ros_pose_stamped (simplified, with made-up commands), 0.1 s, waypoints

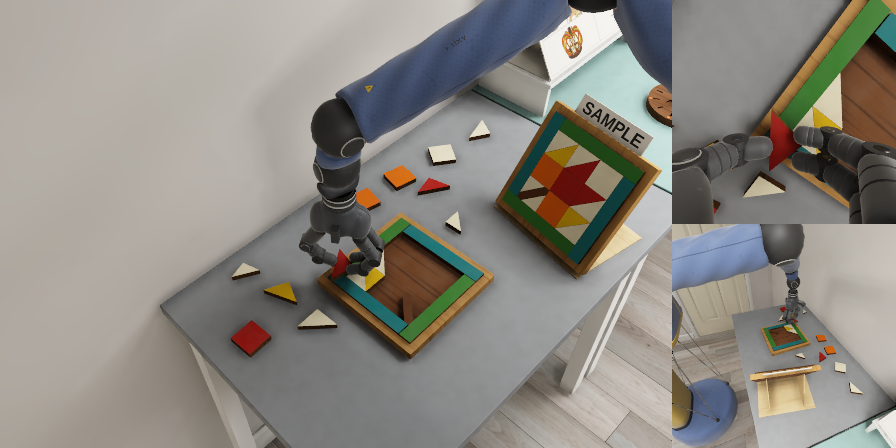R 805 -46 56, 1 0 -100, -82 -57 -1, 21, tips 0 -24 159, 15 19 161, -15 19 161. Base. Camera 203 460 1045, 52 -43 -74, -68 -73 -6
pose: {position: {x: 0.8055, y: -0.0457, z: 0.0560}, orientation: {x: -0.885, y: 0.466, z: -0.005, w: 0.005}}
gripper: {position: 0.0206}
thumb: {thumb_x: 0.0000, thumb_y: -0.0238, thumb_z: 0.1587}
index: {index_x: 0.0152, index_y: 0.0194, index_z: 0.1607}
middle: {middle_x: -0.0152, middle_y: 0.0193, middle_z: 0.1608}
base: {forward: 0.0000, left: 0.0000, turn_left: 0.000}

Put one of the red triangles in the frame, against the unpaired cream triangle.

pose: {position: {x: 0.7721, y: -0.1139, z: 0.0470}, orientation: {x: -0.900, y: 0.437, z: -0.001, w: 0.002}}
gripper: {position: 0.0055}
thumb: {thumb_x: 0.0000, thumb_y: -0.0198, thumb_z: 0.1567}
index: {index_x: 0.0152, index_y: 0.0156, index_z: 0.1593}
middle: {middle_x: -0.0152, middle_y: 0.0155, middle_z: 0.1593}
base: {forward: -0.0001, left: -0.0001, turn_left: -0.001}
